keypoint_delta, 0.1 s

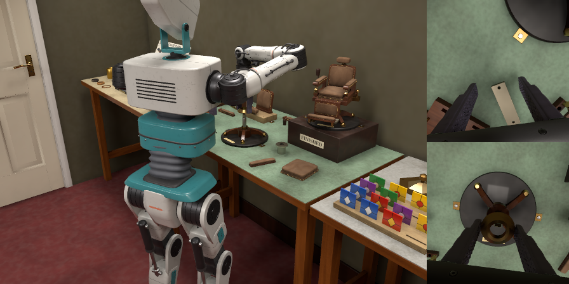R 119 608 1766, 0 100 0, 59 0 -81, 61. L -26 695 1935, 0 100 0, -15 0 -99, 76. Base. Camera 753, -1 40 92, 100 4 0

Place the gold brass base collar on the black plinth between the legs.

R501505500505499492493500508 L500500500501500500501500500 B500500500
